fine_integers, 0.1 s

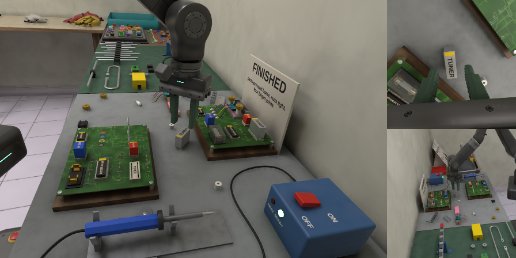R 544 197 71, 0 0 -100, -95 31 0, 38. Base. Camera 613 -329 361, -7 86 -51, 99 12 7
54443,19691,7051,18439,-25417,-43,3763,0,0,0

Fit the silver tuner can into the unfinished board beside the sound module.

54553,19659,5787,18544,-25328,-41,3763,8,-21,-1
